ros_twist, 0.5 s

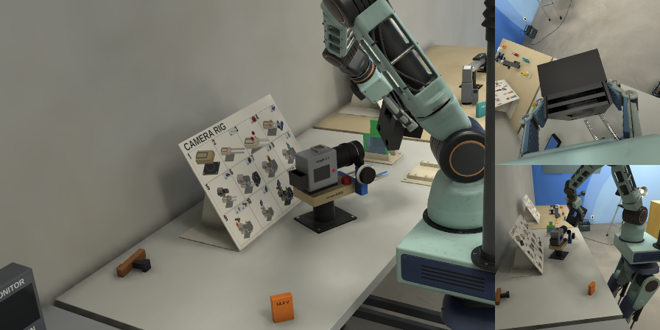R 304 -364 260, -26 -64 -72, -64 67 -37, 97. Base. Camera -401 1293 870, 55 -75 -38, -83 -55 -10

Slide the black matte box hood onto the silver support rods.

twist: {linear: {x: 0.059, y: -0.132, z: -0.164}, angular: {x: 0.25, y: 0.60, z: 0.54}}
gripper: {position: 0.086}
cmd_vel: {linear: {x: 0.000, y: 0.000}, angular: {z: 0.000}}
